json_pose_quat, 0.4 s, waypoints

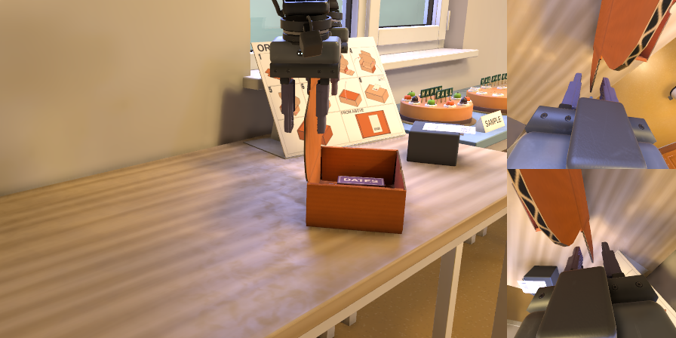R 594 -104 967, -3 10 -99, 98 18 -1, 38. L 535 215 966, 1 -11 -99, -98 -18 1, 37. Base. Camera 323 939 1133, 36 -88 -30, -93 -38 0
{"right": {"position": [0.594, -0.104, 0.967], "rotation": [0.044, -0.639, -0.767, -0.031], "gripper": 0.038}, "left": {"position": [0.535, 0.215, 0.966], "rotation": [0.038, 0.767, -0.639, 0.038], "gripper": 0.037}, "base": [0.000, 0.000, 0.000]}

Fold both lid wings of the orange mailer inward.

{"right": {"position": [0.593, -0.105, 0.963], "rotation": [0.043, -0.640, -0.767, -0.031], "gripper": 0.000}, "left": {"position": [0.535, 0.216, 0.963], "rotation": [0.037, 0.767, -0.639, 0.039], "gripper": 0.000}}
